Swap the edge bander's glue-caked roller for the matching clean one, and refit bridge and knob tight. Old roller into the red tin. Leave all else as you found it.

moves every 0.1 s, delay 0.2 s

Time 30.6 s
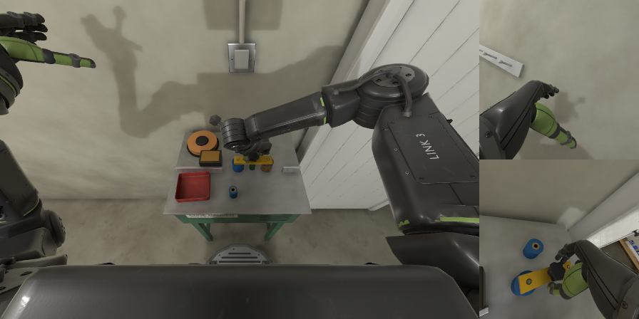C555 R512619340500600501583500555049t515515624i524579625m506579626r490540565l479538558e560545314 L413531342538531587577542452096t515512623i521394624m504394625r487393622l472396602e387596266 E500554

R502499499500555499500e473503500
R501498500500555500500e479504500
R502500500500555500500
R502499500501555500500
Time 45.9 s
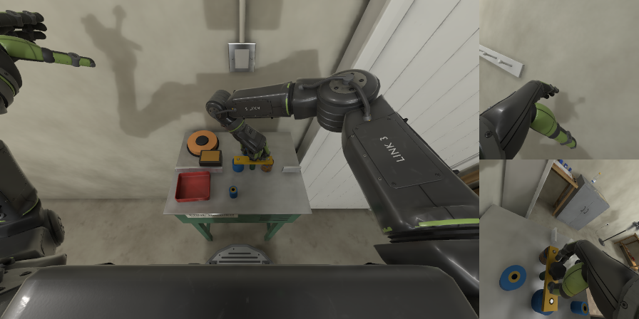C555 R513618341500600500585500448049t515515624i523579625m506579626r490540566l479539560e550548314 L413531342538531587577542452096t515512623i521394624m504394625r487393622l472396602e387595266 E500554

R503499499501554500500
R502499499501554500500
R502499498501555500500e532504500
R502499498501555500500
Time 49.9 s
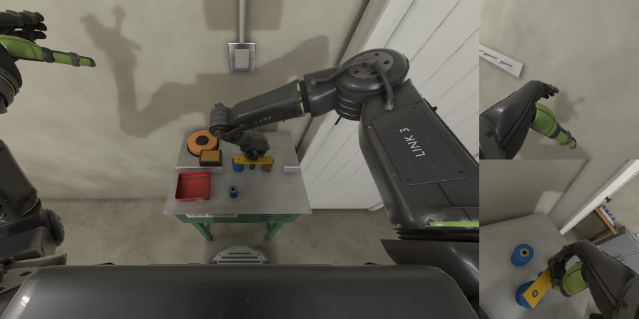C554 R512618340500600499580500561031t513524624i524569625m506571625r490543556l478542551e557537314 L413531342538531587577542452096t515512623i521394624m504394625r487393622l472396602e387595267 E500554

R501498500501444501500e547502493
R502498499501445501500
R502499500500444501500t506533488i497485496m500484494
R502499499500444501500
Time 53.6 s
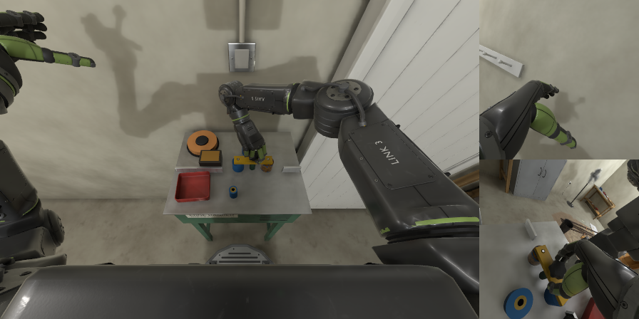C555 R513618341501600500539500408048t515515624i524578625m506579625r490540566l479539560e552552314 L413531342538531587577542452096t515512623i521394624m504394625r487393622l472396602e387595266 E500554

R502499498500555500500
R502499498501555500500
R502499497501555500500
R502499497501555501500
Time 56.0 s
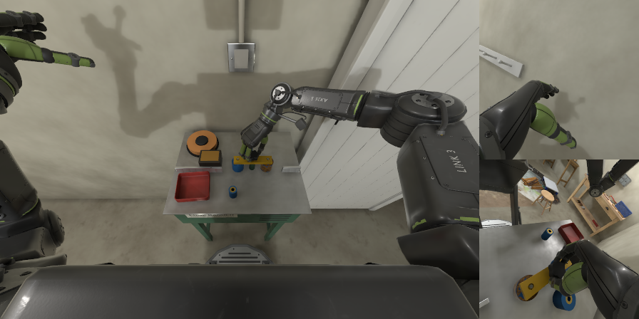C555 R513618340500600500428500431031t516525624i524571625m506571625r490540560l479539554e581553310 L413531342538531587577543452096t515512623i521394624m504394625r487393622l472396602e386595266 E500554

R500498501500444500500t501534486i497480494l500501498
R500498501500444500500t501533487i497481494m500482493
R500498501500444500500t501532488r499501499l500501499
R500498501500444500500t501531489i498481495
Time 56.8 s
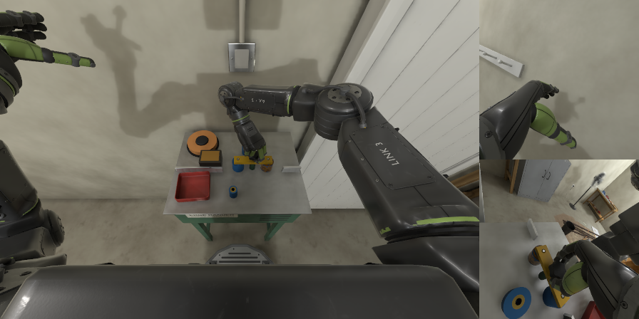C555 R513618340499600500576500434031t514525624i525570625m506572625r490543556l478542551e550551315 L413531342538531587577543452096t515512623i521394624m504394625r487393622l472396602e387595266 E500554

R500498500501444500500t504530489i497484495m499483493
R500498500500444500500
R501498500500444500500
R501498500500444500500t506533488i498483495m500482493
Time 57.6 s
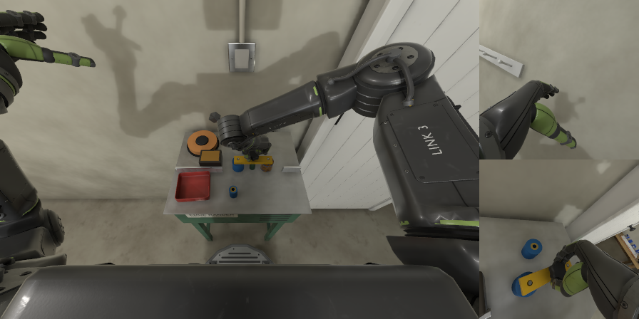C554 R512618340500600499559500581031t514524624i524569625m506570625r490543556l478542551e566536313 L413531342538531587577543452096t515512623i521394624m504394625r487393622l472396602e387595267 E500554

R501499499501444501500t506535486i497484495m499484494
R502499499500444501500t506534488i497485496m500485495
R502499499500445501500t506533488
R502499499500447501500t505532489i498486496m500486495e522485485
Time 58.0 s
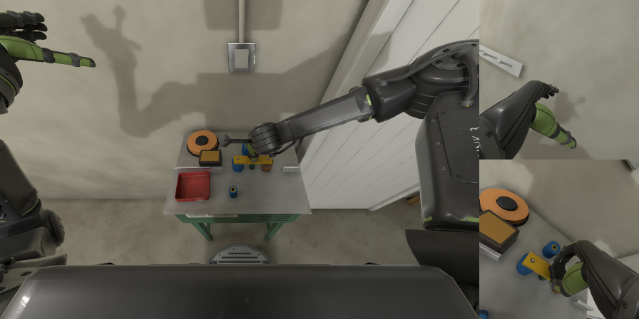C554 R512618340501600499470501595031t515523624i524569625m506570625r490543556l478542551e584533307 L413531342538531587577543452096t515512623i521394624m504394625r487393622l472396602e387595267 E500554

R502498499500464501500t504532489
R501496499500486501500e505495496
Re506504498
R501497499
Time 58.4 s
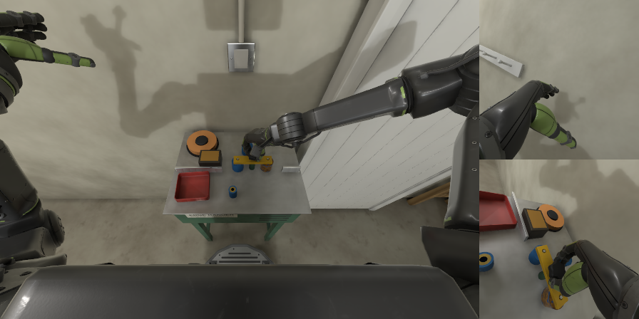C555 R513617340501600500434501575031t516523624i524570625m506570625r490543556l478542551e591528302 L413531342538531587577542452096t515512623i521394624m504394625r487393622l472396602e387595266 E500554

hold
Rt502532488i497484495
hold
Rt503533488m500485494
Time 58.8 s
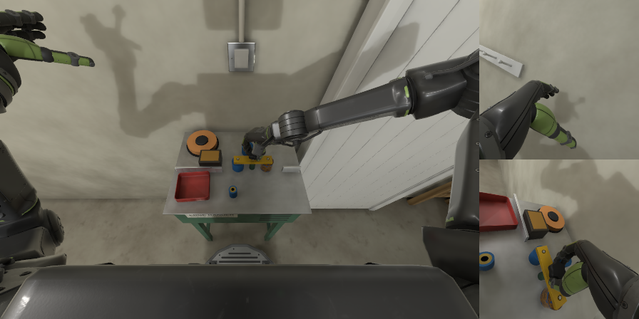C555 R513617340500600500434501575031t516524624i524570625m505570625r490543556l478542551e592529302 L413530342538531587577542452096t515512623i521394624m504394625r487393622l472396602e386595266 E500554

R501498499t503535487i498482495m500484494
R501493499e506503498
R503486498e512504495
R513486489
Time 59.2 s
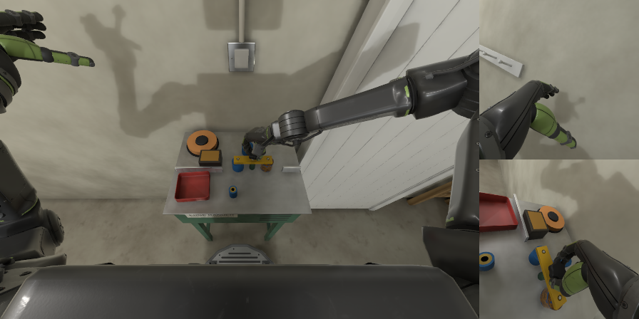C555 R513616340500600500434501575031t515524624i524570625m505570625r490543556l478542551e593529301 L413531342538531587577542452096t515512623i521394624m504394625r487393622l472396602e387595266 E500554

R525491480e530503481
R535496473e541512473
R540499468t503533488i498483495e545516466
R541499467e546518459
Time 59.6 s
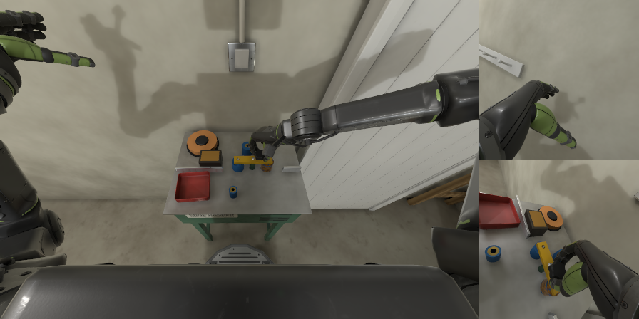C555 R522612332500600500434500575031t515524624i524570625m505570625r490543556l478542551e605532293 L413531342538531587577542452096t515512623i521394624m504394625r487393622l472396602e387595266 E500554

R540501468500499500500e542523454
R534510473e532525459
R525521479e521519471
R514531488e508518489
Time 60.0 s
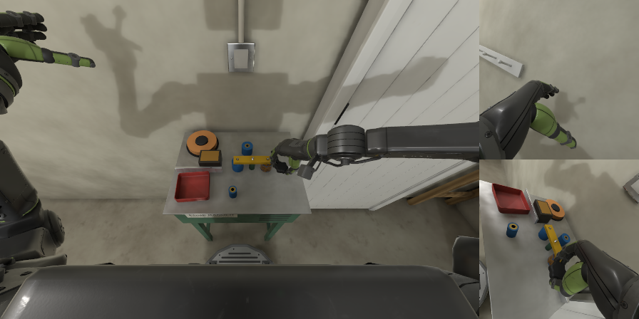C554 R540615319500600501433500575031t515524624i524569625m505570625r490543556l478542551e623542275 L413531342538531587577543452096t515512623i521394624m504394625r487393622l472396602e386595267 E500554

R505536495e502525500
R501533499
R501527500m501485495
R500519499
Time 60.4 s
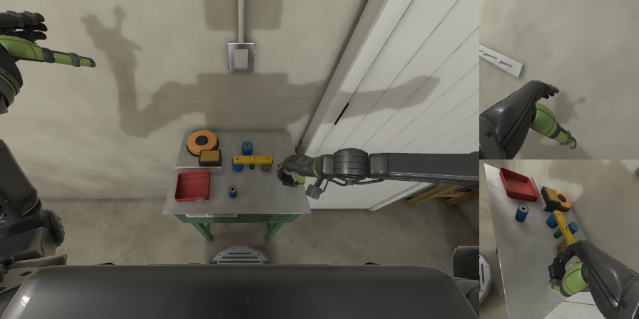C555 R543628317500600500433500575031t515524624i524569625m505570625r490543556l478542551e625551272 L413531342538531587577542452096t515512623i521394624m504394625r487393622l472396602e386595266 E500554

R500513498
R500506499
Rt504532489i497484495
hold
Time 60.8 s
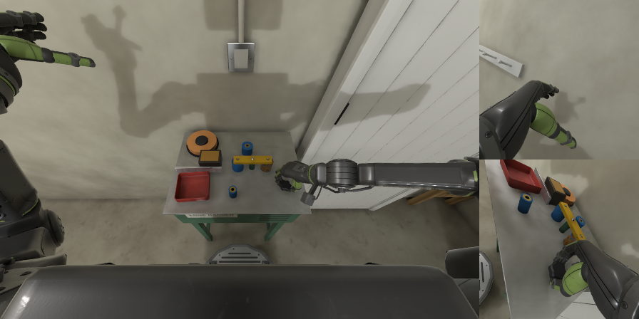C554 R542635317500600500433500574031t514524624i525569625m507571625r490543556l478542551e624554274 L413531342538531587577543452096t515512623i521394624m504394625r487393622l472396602e386595266 E500554

hold
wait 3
R499500500t505531489
hold
hold
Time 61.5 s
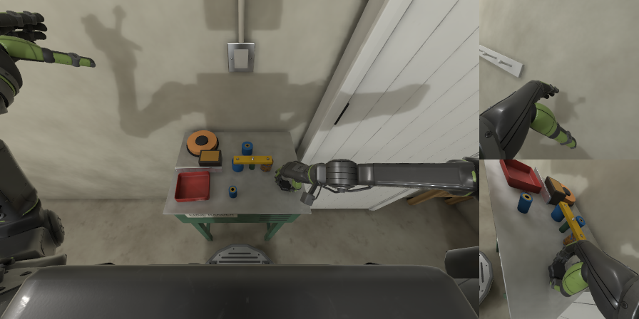C554 R542635317500600500433500575031t515523624i524569625m507570625r490543556l478542551e624555274 L413531342538531587577543452096t515512623i521394624m504394625r487393622l472396602e386595267 E500554

Rt504528491i497486496m499487495
R500500499500499500500t501512498i499494499m500495499
Rt500499500i500501500m500501500
R501498499500499500500t500497500i500503500m501503500
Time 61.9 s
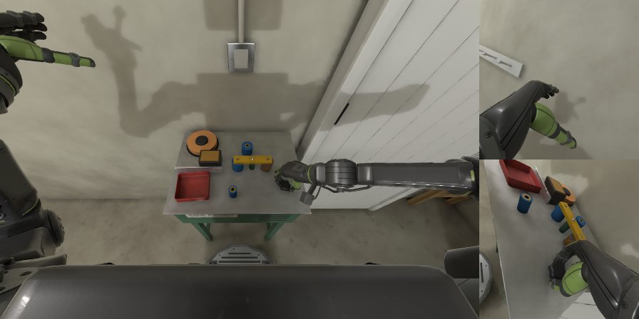C554 R542635317500600500433500574032t515523624i524570625m506570625r490543556l478542551e624554274 L413531342538531587577543452096t515512623i521394624m504394625r487393622l472396602e386595267 E500554

R501489499t500496500i500505500m500505500
R500478499t500489500i500512500m500512500r500499504l500499503
R497465501500502500500i500510500m500509500
R492459505500505500500t500494500i499506500m500505500r500498507l501498506
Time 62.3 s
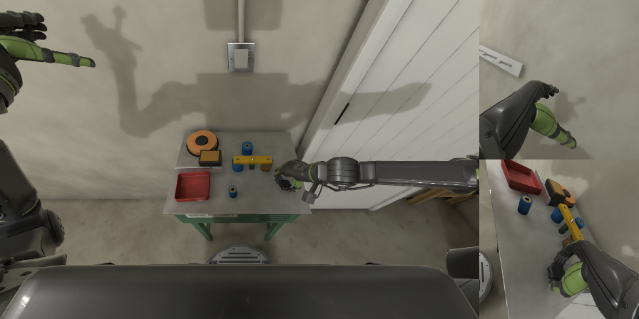C555 R542629317500600500433500574049t515515625i525579625m507579625r490542558l478541552e624552273 L413531342538531587577543452096t515512623i521394624m504394625r487393622l472396602e386595266 E500554

R480468515500514500500t500499500l500499504
R468481525500523500500t500501500r500501503l500500503
R460492531500529500500r500500502l500500502
R457497534500531500500r500500502
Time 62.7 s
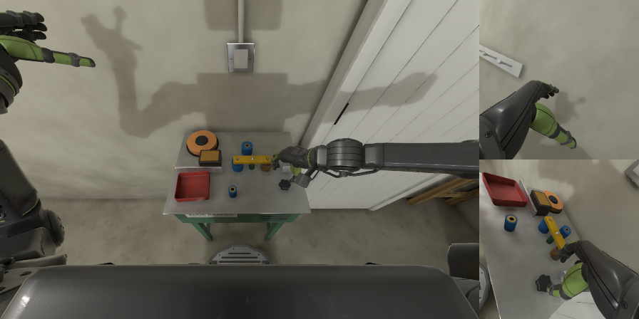C554 R534617324500600500448500586055t515512625i524582625m507582625r490541563l478540557e618548283 L413531342537531587577543452096t515512623i521394624m504394625r487393622l472396602e386595267 E500554

R458499532501530500500
R462499528501528499500l501500501
R474502519501520500500r500499501
R486505509501511500500
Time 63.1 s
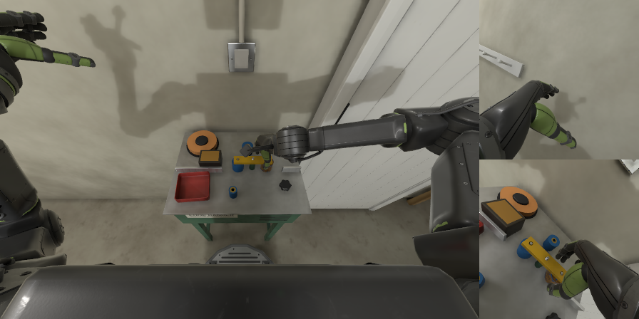C555 R515617338500600499494501600055t515512625i524582625m507582625r490541565l478540559e594551304 L413531342538531587577542452096t515512623i521394624m504394625r487393622l472396602e387595266 E500554

R496504503l500499501
R501502500
hold
hold
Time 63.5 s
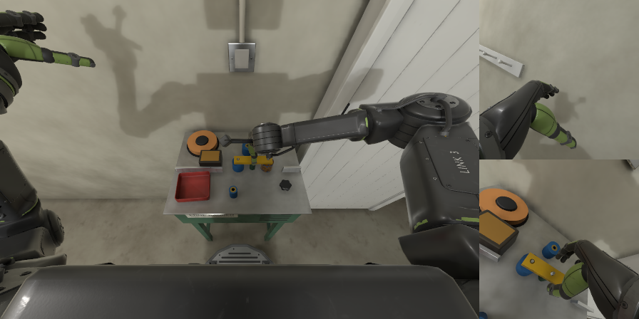C555 R513619340500600500500500600055t515512625i524582625m507582625r490540566l478539559e588553308 L413531342538531587577543452096t515512623i521394624m504394625r487393622l472396602e387595266 E500554

hold
R501505499t500505500i500495500m499495500
R503511499
R503513499i500495500m500495500
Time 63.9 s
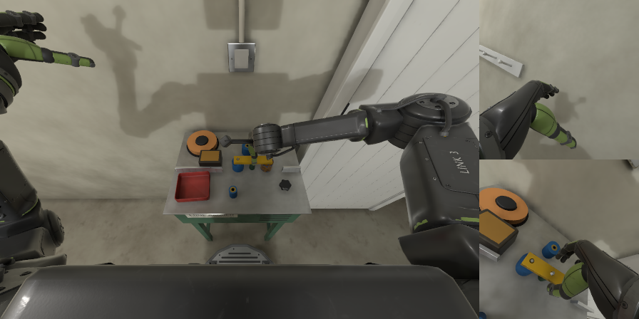C555 R513621340500600500500500600050t515514625i524579625m506579625r490540566l478539560e588553308 L413531342538531587577542452096t515512623i521394624m504394625r487393622l472396602e387595266 E500554

R502511499t500504500i500495500m500495500
R501506498t500504500i500495500m500495500
Rt500504500i500495500m500495500
Rt500504500i500495500m500495500
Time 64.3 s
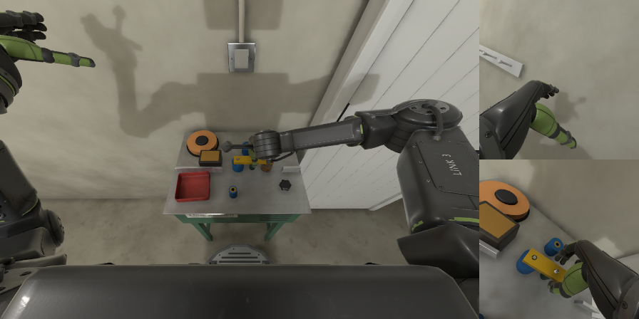C555 R513625340500600500500500600040t515518625i524574625m506574625r490540566l478539560e587556307 L413531342538531587577542452096t515512623i521394624m504394625r487393622l472396602e387595266 E500554

Rt500504500i500495500m500495500
Rt500505500i500495500m500495500
Rt500505500i500495500m500495500
Rt500500499i500498500m500499500
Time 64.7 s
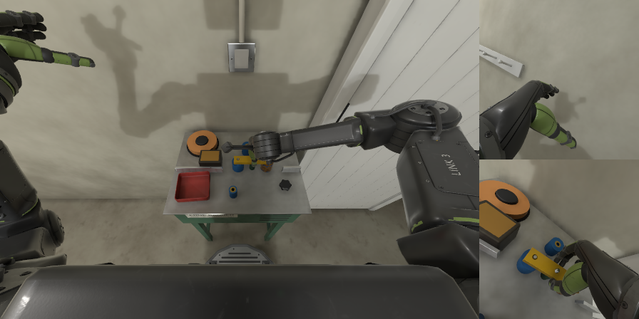C555 R513625340500600500500500600031t515523625i524568625m506568626r490540566l478539560e588556307 L413531342538531587577542452096t515512623i521394624m504394625r487393622l472396602e387595266 E500554

Rt500508498i500497499m500496498l501501499
Rt501516496i499494498m500493497r500500497l501501497
R501498499t502522494i499491497m500491496
R501492499r500500497
R501485499i499490498m499490497r500500497l501500498
R501481499l501500498
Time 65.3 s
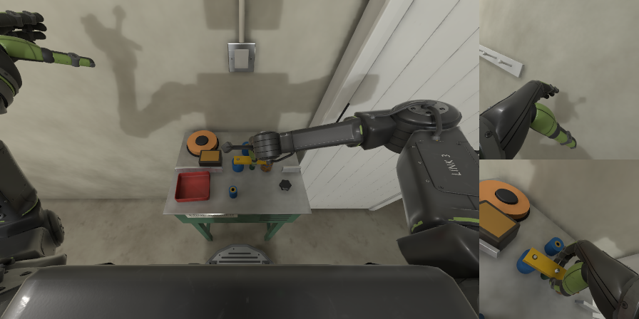C555 R513624340500600500500500600027t515525624i524567625m507567625r490540563l479540557e588555307 L413531342538531587577542452096t515512623i521394624m504394625r487393622l472396602e387595266 E500554

R501481497500501500500r500500497l500500498
R499485489500505500500m500490496r500500497l500500498
R495490478500508500500e488495506
R492496466500512500500i498490497r500501497l500501498e479499509
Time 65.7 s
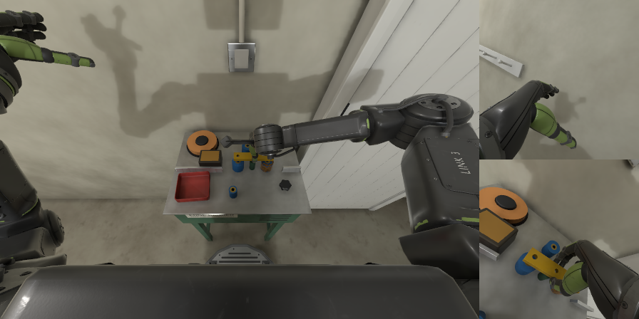C555 R513617339500600500502500600027t515525624i524567626m506567626r490540560l479540555e588552307 L413531342538531587577543452096t515512623i521394624m504394625r487393622l472396602e387595266 E500554

R490501458500515500500e471508510
R492512464500513500500
R494523476500509500500i499490497r500501499l500501499
R498531487500505500500
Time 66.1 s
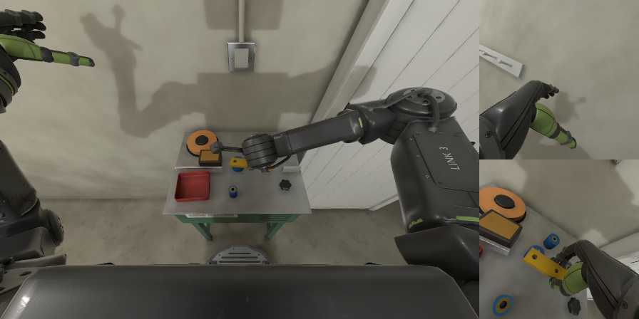C555 R509618323500600500522500598027t515525624i523566626m507566625r490541557l478541552e578555311 L413531342538531587577542452096t515512623i521394624m504394625r487393622l472396602e387595266 E500554

R501533495
R501528498t501520495r500501499l500501499
R501520499
R501510499
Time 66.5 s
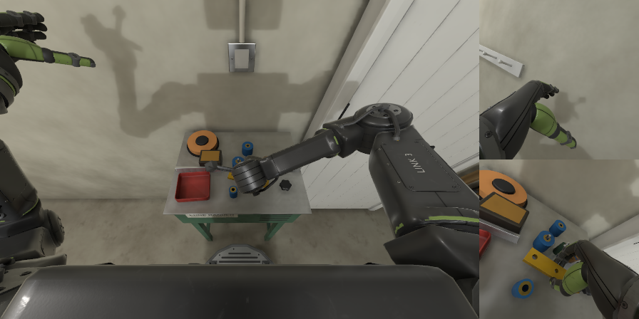C555 R508632320500600500526500596027t515525624i524566625m507566625r490541557l478542551e574564311 L413531342538531587577542452096t515512623i521394624m504394625r487393622l472396602e387595266 E500554

R501503499
hold
hold
hold
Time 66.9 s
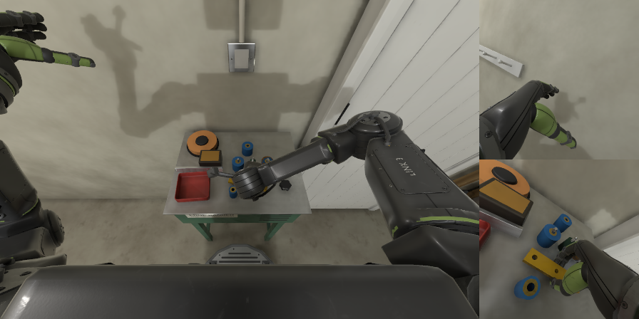C555 R508635320500600500526500596027t515524624i523566625m507566625r490542556l478542551e573565311 L413531342538531587577542452096t515512623i521394624m504394625r487393622l472396602e387595266 E500554

hold
hold
R501498499
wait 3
R502501499
R502504499
R501505499
R500505499
hold
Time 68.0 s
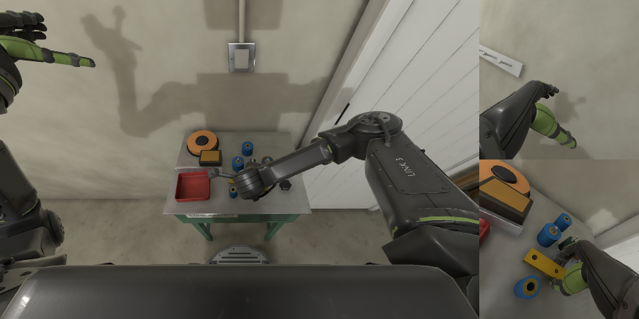C555 R508637320500600500526500596027t515524624i523566625m507566625r490542556l478542551e573566311 L413531342538531587577542452096t515512623i521394624m504394625r487393622l472396602e387595266 E500554

hold
hold
R501500498t502515496i499493498m499493497r500501500
R501500498500499500500t501505499i500498499m500498499
Rt500499500i500501500m500501500r500499500
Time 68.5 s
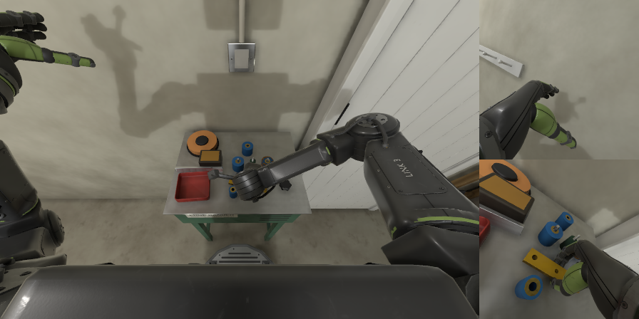C555 R508637320500600500526500596027t515524624i523566625m507566625r490542556l478542551e573567311 L413531342538531587577543452096t515512623i521394624m504394625r487393622l472396602e387595266 E500554

R501499499500499500500t500497500i500503500m500503500r500499500
R501491499500499500500t500495500i500505500m500505500
R502480500t500484500i500518500m500518500r500499504l501498502
R502468501t500482500i500520500m500520500l501497504
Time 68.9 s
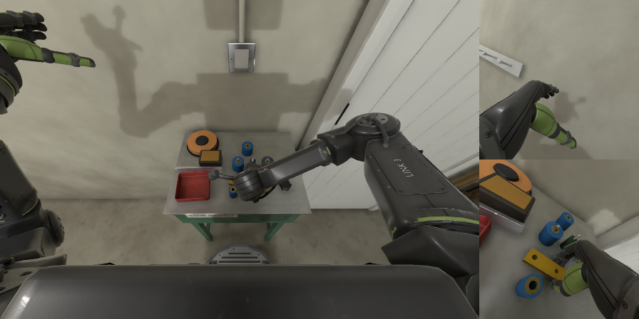C555 R508637320500600500525500597032t515522624i524569625m506569625r490542556l478542551e574566311 L413531342538531587577542452096t515512623i521394624m504394625r487393622l472396602e387595266 E500554

R505461502501502502500t500487500i500515500m500515500r500499507l500498504
R515464509503508507500l500499503
R526472517506514512500r500500504
R535485524508518516500l500500502
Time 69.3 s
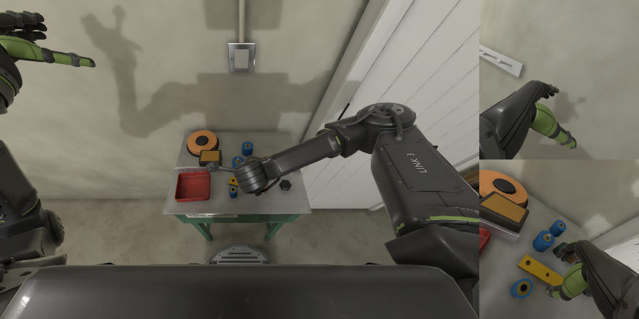C555 R511622322496600502530499596069t515505624i524589625m507589626r491540563l478540555e580557311 L413531342538531587577542452096t515512623i521394624m504394625r487393622l472396602e387595266 E500554

R539496527509520518500r500500502
R538502526509520518500l500500502
R532505522508518515500
R518510513505511509500l501500502
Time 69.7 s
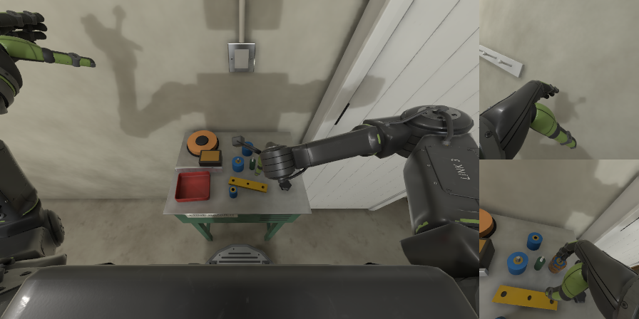C555 R524618333476596517553498585069t515505624i524589625m507589626r491540565l478540557e599559301 L413531342538531587577543452096t515512623i521394624m504394625r487393622l472396602e386595266 E500554

R506513504
R501509500
R500503499
hold
